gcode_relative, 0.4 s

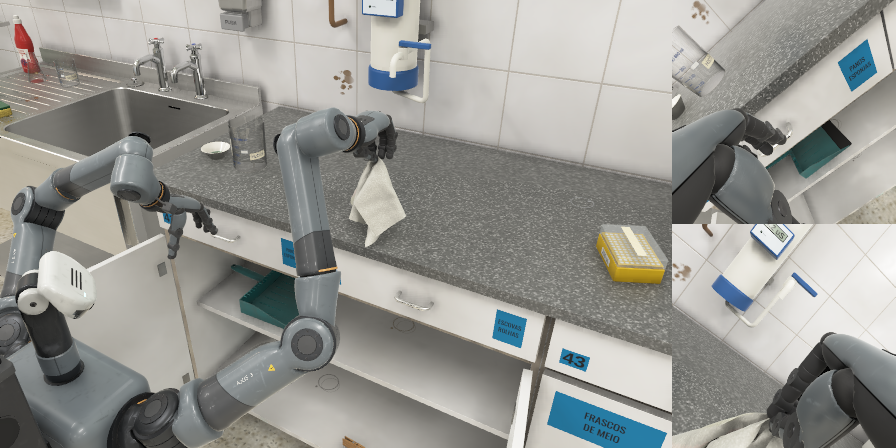R 619 -334 1078, 53 -5 -85, 85 -5 53, 0, tips 15 32 121, 23 40 121, 6 45 123, -13 47 121. L 414 19 867, 0 0 -100, -100 0 0, 96, tips 17 13 122, 29 -106 123, 6 -107 125, -18 -107 121. Camera -314 -818 1544, 72 45 -52, 52 -85 -2

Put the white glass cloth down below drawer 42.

T1 G91 G1 X66.7 Y-11.5 Z-56.8 A0.3 B6.5 C0.1 S0.0
